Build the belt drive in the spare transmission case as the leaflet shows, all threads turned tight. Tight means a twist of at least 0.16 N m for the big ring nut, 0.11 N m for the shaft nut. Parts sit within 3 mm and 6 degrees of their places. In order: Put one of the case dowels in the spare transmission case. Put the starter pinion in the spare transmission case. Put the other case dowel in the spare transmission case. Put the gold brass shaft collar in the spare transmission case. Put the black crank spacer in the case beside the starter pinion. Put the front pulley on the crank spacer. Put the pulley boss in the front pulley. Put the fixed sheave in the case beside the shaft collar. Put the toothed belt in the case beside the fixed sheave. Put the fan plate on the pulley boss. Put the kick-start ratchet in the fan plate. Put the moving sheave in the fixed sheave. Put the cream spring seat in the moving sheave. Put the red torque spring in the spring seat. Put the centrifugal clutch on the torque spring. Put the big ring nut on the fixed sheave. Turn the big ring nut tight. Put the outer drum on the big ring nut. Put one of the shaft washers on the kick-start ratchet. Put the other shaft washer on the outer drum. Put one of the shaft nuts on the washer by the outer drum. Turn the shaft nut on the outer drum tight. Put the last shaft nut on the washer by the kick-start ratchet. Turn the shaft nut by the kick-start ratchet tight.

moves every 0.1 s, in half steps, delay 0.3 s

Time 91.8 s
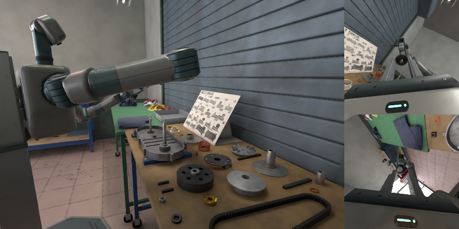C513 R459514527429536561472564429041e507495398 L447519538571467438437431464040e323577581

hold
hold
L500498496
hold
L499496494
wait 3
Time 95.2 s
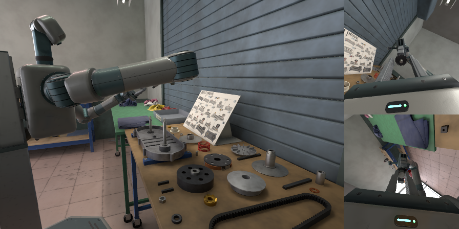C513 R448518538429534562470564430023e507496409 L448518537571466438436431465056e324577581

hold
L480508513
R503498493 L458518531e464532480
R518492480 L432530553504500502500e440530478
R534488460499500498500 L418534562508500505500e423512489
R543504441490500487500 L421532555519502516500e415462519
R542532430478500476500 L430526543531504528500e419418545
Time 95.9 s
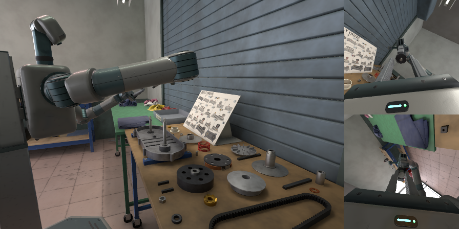C513 R448518538429534562470564430023e507495409 L445520539571466438436431465056e321579580

R536556424469500465500 L435520535540506534500e428386558
R530570423465500458500 L436520534545506538500
R530574423461500456500 L435520535545506538500
R529576421461498456500 L436520537546506540500
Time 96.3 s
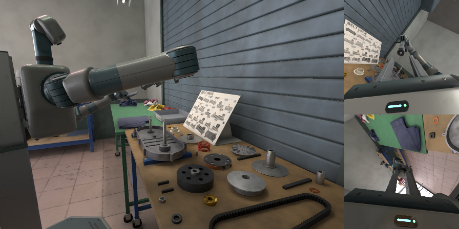C513 R454519530432542560474563427023e507492401 L432525549572477435441430459056e306574582

R532576422461498456500e474426523 L433520536546506540500
R533574419461500456500 L432518539546506540500
R533572419463500455500 L432518539546504540500
R532570417461500456500 L431518540546504540500
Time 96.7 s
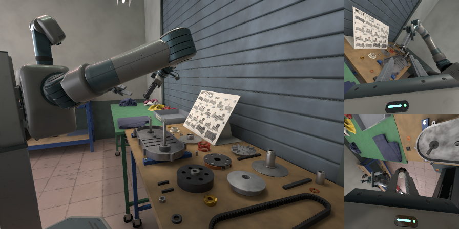C513 R460533515447572546490548413023e503481397 L420529557571515431457432441056e295553590

R533570419461500456500 L430516543546504540500
R533568419461500456500e484462559 L428514544543506539500
R533570424461498456500e495486569 L428514544543506539500
R530574430464498456500e499496578 L428514544546506540500e513440511
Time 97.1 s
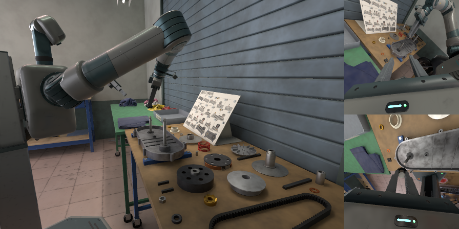C513 R465546502469591527500528404023e498469397 L408532564561549438470441425056e291538594

R525586445473500467500e512524573 L428514544546506540500e515442509
R516598457483500480500e525550560 L427510545546506540500
R508596474 L427510545546506540500
R503582486 L427508545546506540500e516458507
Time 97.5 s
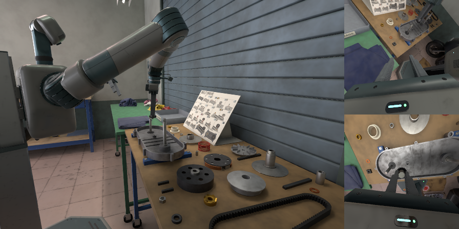C513 R470557491491599507505508400023e496465404 L397535571547573450479454414056e292527596

R500558496 L425506546546506540500e505450501
R498538497 L425504546543504539500e502442499
R498522497 L428504544541504536500e498446497
R500514496e508524521 L439502538536504532500e498456497
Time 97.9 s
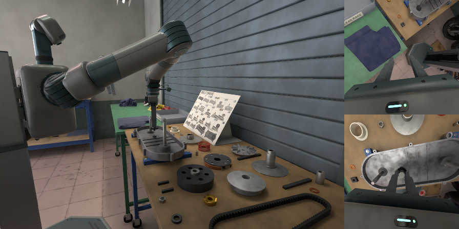C513 R472574486500600500505500400023e500473410 L383537581523594474484478404056e294518597

R501508497 L461500524525504522500e499476498
L480498510e504490500
hold
L499500498
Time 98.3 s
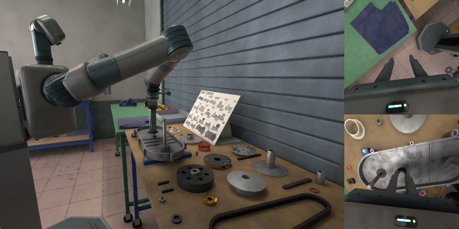C513 R472578486500600500505500400023e501476411 L372538588505600495485495401056e294508596

hold
R500500496
hold
hold
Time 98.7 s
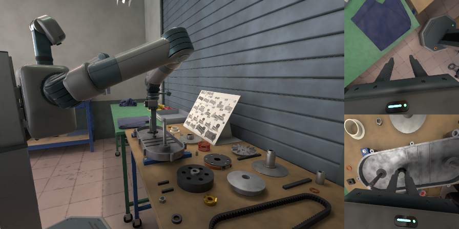C513 R472578486500600500505500400023e502478411 L370538590500600500484500401056e294506596

L501500495
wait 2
R501500497
R502502496
R502506496
R502510496
R501514497
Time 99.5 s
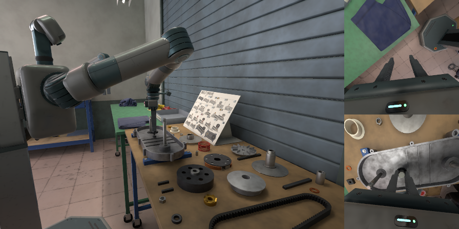C513 R472578486500600500505500400023e502478411 L370538590500600500484500401056e294506596

R501514497
R501516497
R501516497
R501514497
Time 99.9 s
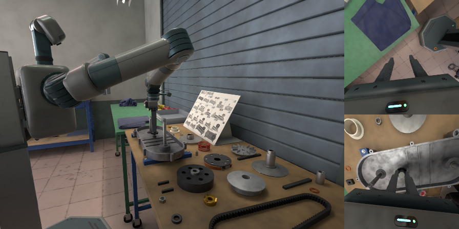C513 R472580486499600500505500400023e502479411 L370538590500600500484500401056e294506596

R501510497
hold
hold
R502506496
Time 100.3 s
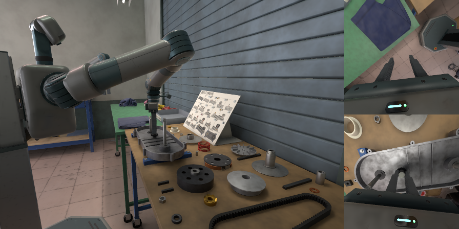C513 R472582486500600500505500400023e503480412 L370538590500600500484500401056e294506596

R502504496500500500510
R502504496502500499508
hold
hold
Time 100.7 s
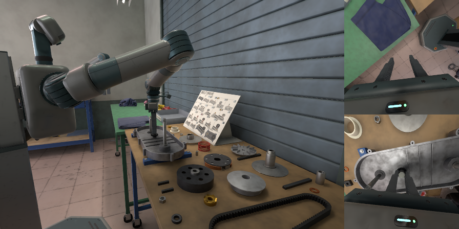C513 R472582486500600500505500400023e503480412 L370538590500600500484500401056e294506596

R498498497500500500500
hold
hold
hold
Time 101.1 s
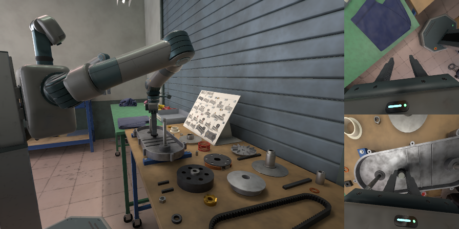C513 R473583486500600500505500400031e503480412 L370538590500600500484500401056e294506596

R500472496
R505446492
R527434474500498500500e491474470
R555444452e497488441
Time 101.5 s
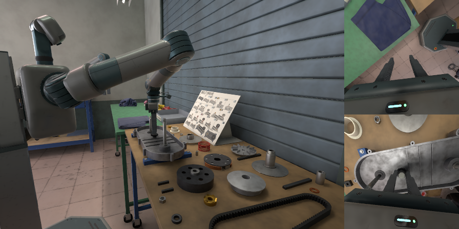C513 R473582486500600500505500400031e503480412 L370538590500600500484500401056e294506596

R583468428500496500500e506524414
R599492416500494500497e512554401
R608508408500494500500e509562403
R610512407500494500500e501552413
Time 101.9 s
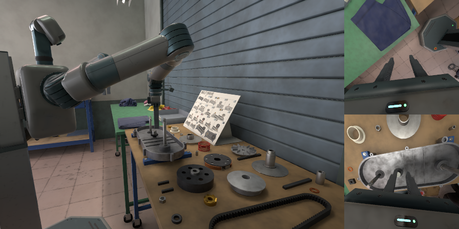C513 R476573483500600500506500400031e502477404 L370538590500600500484500401056e294506596

R608512408499494498500e496546420
R608512408499494498500e495554430
R608512408499494498500e493552439
R611514409499494498497
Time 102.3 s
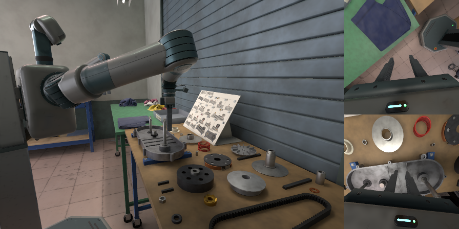C513 R494572469499600501509501400028e502486383 L370538590500600500484500401056e294506596

R607518411499494498497
R599526416
R571542440499496498500
R541556463
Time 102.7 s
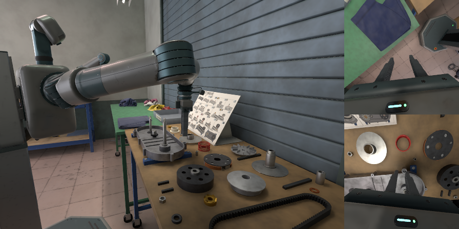C513 R513574453499600501513501401025e500496367 L370538590500600500484500401056e294506596

R516554483
R506540494
R501526497
R499516498
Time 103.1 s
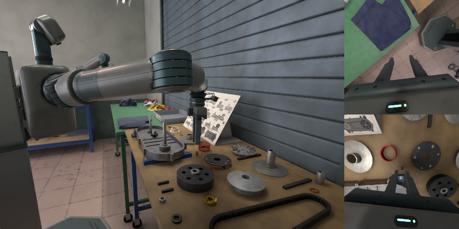C513 R526582442499600500515500401025e498502360 L370538590500600500484500401056e294506596

hold
R501504497
hold
hold
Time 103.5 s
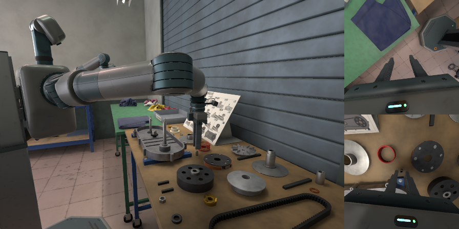C513 R527586442500600500515500401025e498504360 L370538590500600500484500401056e294506596

R501516497
R501530497
R501536497
R499530498
R499520498
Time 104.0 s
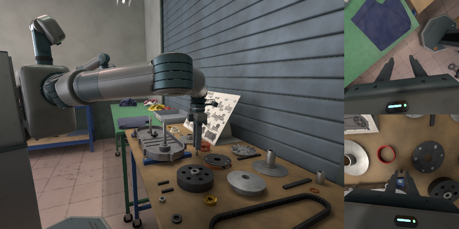C513 R527588442500600500515500401025e498504360 L370538590500600500484500401056e294506596

R499512498
hold
R501504497
hold
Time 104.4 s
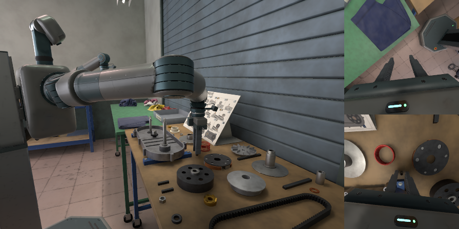C513 R527592442500600500515500401025e499506361 L370538590500600500484500401056e294506596

R501502497500500500475
hold
hold
hold
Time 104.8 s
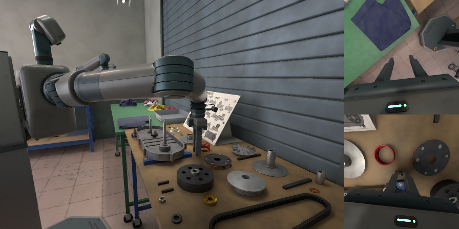C513 R527593442500600500515500401020e499506361 L370538590500600500484500401056e294506596

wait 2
R498476497
R493450500500496500500
R473426514502480499500
R451416527500458500500
R435418535500444500500
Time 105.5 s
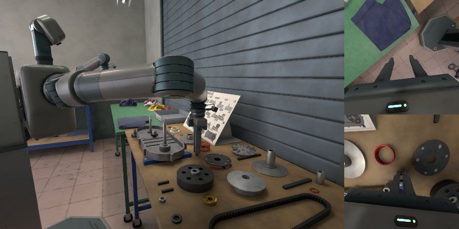C513 R527592442500600500515500401010e499506361 L370538590500600500484500401056e294506596

R431428537500440500500
R445464529499454503500
R465502516499470503500
R484524505
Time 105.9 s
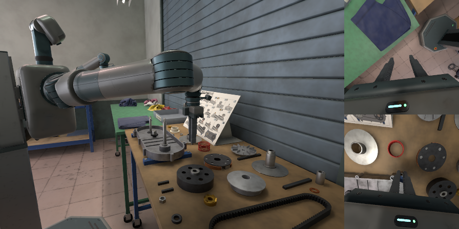C513 R522580445501600500530500405010e499502361 L370538590500600500484500401056e294506596

R496528500
R499520498
R499514498502500499500
hold
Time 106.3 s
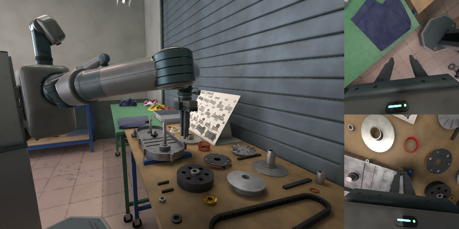C513 R513576450500600500554500416010e500500364 L370538590500600500484500401056e294506596

hold
R500502496
hold
hold
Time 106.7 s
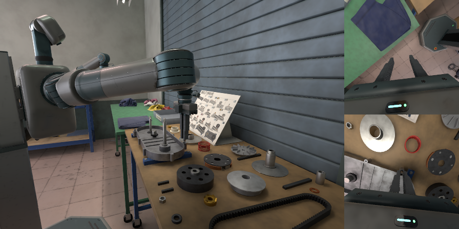C513 R513578451500600500554500416010e500501364 L370538590500600500484500401056e294506596

R501504497
R501508497
R501512497
R500514496
R500516496
R500516496
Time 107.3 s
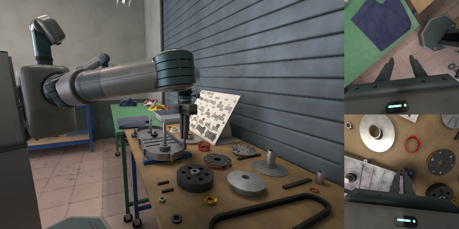C513 R513579451500600500554500416010e500502364 L370538590500600500484500401056e294506596

R501516497
R501512497
R501508497
hold
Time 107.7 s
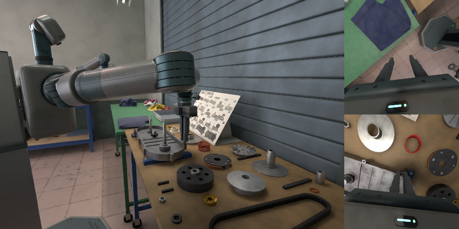C513 R513581451500600500554500416010e500503364 L370538590500600500484500401056e294506596

hold
R500504496500500500510
R500504496500500500508
hold
hold
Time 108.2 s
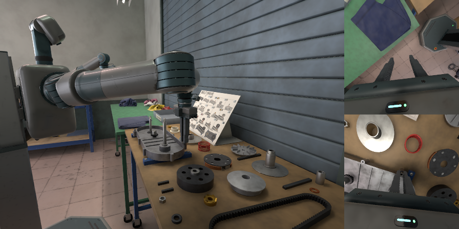C513 R513582451500600500554500416010e500503364 L370538590500600500484500401056e294506596

hold
hold
R501474497
R499448503
R494432529e512458547
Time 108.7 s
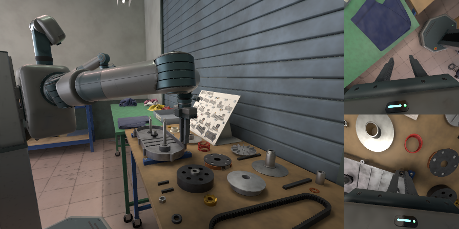C513 R513583450500600500554500416018e500503364 L370538590500600500484500401056e294506596

R487434559500500500504
R481458591
R477482612
R475500623
